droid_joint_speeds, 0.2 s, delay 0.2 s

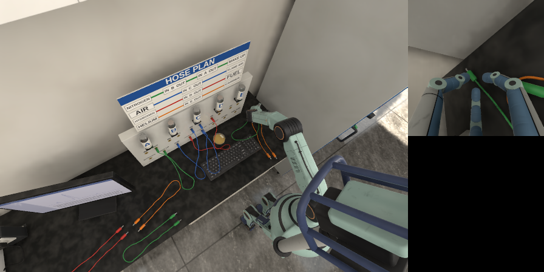R joints 11 55 76 98 -36 120, 653 -290 47, 34 -68 -65, -30 58 -76, 28, tips 0 -22 147, 19 11 146, -19 11 146. Torso joints 268. Base. Camera 164 519 1216, 39 -25 -89, -53 -85 1

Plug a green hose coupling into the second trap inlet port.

[0.07, 0.31, -0.59, 0.35, -0.01, -0.48, 0.80, 0.000, 0.000, 0.000, 0.000, 0.000, 0.000, 0.000, 0.000, 0.000, 0.000, 0.000, 0.000, 0.00]
